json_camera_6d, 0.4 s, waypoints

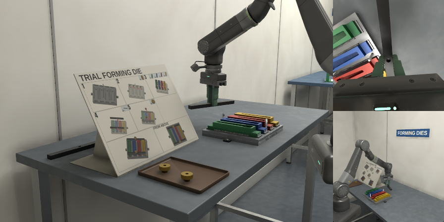R 185 -35 1393, 0 98 21, -53 -18 83, 20. Base. Camera 358, 0 -98 -21
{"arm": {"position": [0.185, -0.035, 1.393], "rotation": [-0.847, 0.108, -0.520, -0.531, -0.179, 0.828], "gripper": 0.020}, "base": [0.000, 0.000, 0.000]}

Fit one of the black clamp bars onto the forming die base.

{"arm": {"position": [0.225, -0.016, 1.356], "rotation": [-0.603, 0.167, -0.780, -0.797, -0.124, 0.591], "gripper": 0.000}, "base": [0.000, 0.000, 0.000]}
